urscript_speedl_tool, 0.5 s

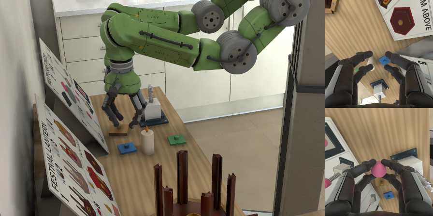R -164 619 1375, -2 100 0, 100 2 -7, 10, tips 19 -13 145, 18 13 146, -18 13 145, -18 -12 145. L -118 570 1056, 0 100 0, -97 0 25, 27, tips 18 21 146, 18 -22 146, -18 -21 146, -18 21 146. Base. Camera 721, -1 45 89, 100 3 0

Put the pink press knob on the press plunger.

speedl(in_tool([-0.042, 0.129, -0.113, 0.00, 0.00, -1.27]), a=5) # right
rq_move(255) # right
set_thumb([0.000, 0.000, 0.000]) # right
set_index([0.000, 0.000, 0.002]) # right
set_middle([0.000, 0.000, 0.000]) # right
set_ring([0.000, -0.002, 0.003]) # right
speedl(in_tool([0.000, 0.001, 0.000, 0.00, 0.00, 0.00]), a=5) # left
rq_move(201) # left
set_thumb([0.000, 0.000, 0.000]) # left
set_index([0.000, 0.000, 0.000]) # left
set_middle([0.000, 0.000, 0.000]) # left
set_ring([0.000, 0.000, 0.000]) # left
set_base([0.000, 0.000, 0.000])
